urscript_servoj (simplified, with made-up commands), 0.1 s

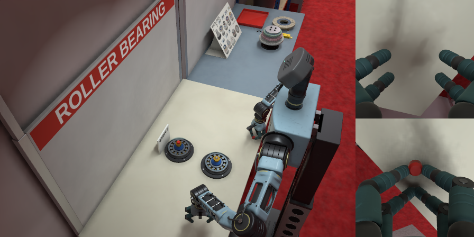R joints -23 71 -38 125 31 -58 89, 201 -294 15, 0 0 -100, 84 -54 0, 13, tips 18 -14 130, 19 16 131, -19 5 130, -19 -5 130. L joints -7 79 -30 117 60 -64 58, 318 366 83, 0 0 -100, -93 -37 0, 59, tips 19 38 120, 19 -38 120, -19 -38 120, -19 38 120. Torso joints 882. Base. Camera 72 1011 1499, 31 -62 -72, -92 -40 -5
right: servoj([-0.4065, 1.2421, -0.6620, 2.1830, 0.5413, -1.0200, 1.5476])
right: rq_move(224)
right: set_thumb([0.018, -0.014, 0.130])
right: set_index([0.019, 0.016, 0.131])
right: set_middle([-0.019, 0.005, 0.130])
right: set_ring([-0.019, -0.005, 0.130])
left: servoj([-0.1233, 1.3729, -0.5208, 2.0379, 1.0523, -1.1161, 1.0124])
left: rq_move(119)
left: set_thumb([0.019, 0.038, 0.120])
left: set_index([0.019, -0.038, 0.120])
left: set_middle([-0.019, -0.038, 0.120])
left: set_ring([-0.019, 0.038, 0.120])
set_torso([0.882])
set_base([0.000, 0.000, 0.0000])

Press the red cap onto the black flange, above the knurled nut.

right: servoj([-0.4104, 1.2566, -0.6568, 2.1994, 0.5462, -1.0231, 1.5565])
right: rq_move(255)
right: set_thumb([0.018, 0.000, 0.124])
right: set_index([0.019, -0.007, 0.120])
right: set_middle([-0.019, -0.016, 0.118])
right: set_ring([-0.019, 0.015, 0.118])
left: rq_move(118)
set_base([0.000, 0.000, -0.0004])
